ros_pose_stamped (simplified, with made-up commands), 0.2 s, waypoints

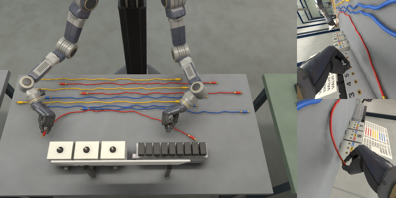R 633 -407 66, 83 -15 -53, 20 98 4, 1, tips 14 36 125, 16 57 126, 6 45 64, -10 43 56, -22 42 52. L 633 182 68, 84 -15 -53, 15 99 -4, 0, tips 15 -42 124, 17 -51 125, 6 -44 70, -10 -41 62, -21 -40 56. Base. Camera 1076 81 1202, -47 1 -88, 1 100 0
right_pose: {position: {x: 0.6333, y: -0.4071, z: 0.0661}, orientation: {x: 0.100, y: 0.869, z: -0.032, w: 0.484}}
right_gripper: {position: 0.0005}
right_thumb: {thumb_x: 0.0145, thumb_y: 0.0356, thumb_z: 0.1246}
right_index: {index_x: 0.0158, index_y: 0.0574, index_z: 0.1262}
right_middle: {middle_x: 0.0063, middle_y: 0.0448, middle_z: 0.0637}
right_ring: {ring_x: -0.0099, ring_y: 0.0428, ring_z: 0.0563}
right_little: {little_x: -0.0221, little_y: 0.0416, little_z: 0.0517}
left_pose: {position: {x: 0.6330, y: 0.1823, z: 0.0683}, orientation: {x: 0.055, y: 0.873, z: -0.054, w: 0.482}}
left_gripper: {position: 0.0000}
left_thumb: {thumb_x: 0.0149, thumb_y: -0.0417, thumb_z: 0.1236}
left_index: {index_x: 0.0168, index_y: -0.0511, index_z: 0.1252}
left_middle: {middle_x: 0.0063, middle_y: -0.0436, middle_z: 0.0701}
left_ring: {ring_x: -0.0098, ring_y: -0.0407, ring_z: 0.0621}
left_little: {little_x: -0.0209, little_y: -0.0397, little_z: 0.0563}
base: {forward: 0.0000, left: 0.0000, turn_left: 0.000}

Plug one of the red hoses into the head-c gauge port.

right_pose: {position: {x: 0.6501, y: -0.3683, z: 0.0560}, orientation: {x: -0.009, y: 0.883, z: 0.030, w: 0.468}}
right_gripper: {position: 0.0001}
right_thumb: {thumb_x: 0.0155, thumb_y: 0.0445, thumb_z: 0.1223}
right_index: {index_x: 0.0173, index_y: 0.0479, index_z: 0.1224}
right_middle: {middle_x: 0.0063, middle_y: 0.0448, middle_z: 0.0647}
right_ring: {ring_x: -0.0099, ring_y: 0.0428, ring_z: 0.0573}
right_little: {little_x: -0.0215, little_y: 0.0415, little_z: 0.0516}
left_pose: {position: {x: 0.6333, y: 0.1819, z: 0.0684}, orientation: {x: 0.055, y: 0.873, z: -0.054, w: 0.482}}
left_gripper: {position: 0.0005}
left_thumb: {thumb_x: 0.0171, thumb_y: -0.0553, thumb_z: 0.1182}
left_index: {index_x: 0.0195, index_y: -0.0364, index_z: 0.1187}
left_middle: {middle_x: 0.0064, middle_y: -0.0436, middle_z: 0.0660}
left_ring: {ring_x: -0.0098, ring_y: -0.0406, ring_z: 0.0581}
left_little: {little_x: -0.0212, little_y: -0.0407, little_z: 0.0528}
base: {forward: 0.0005, left: -0.0005, turn_left: 0.000}
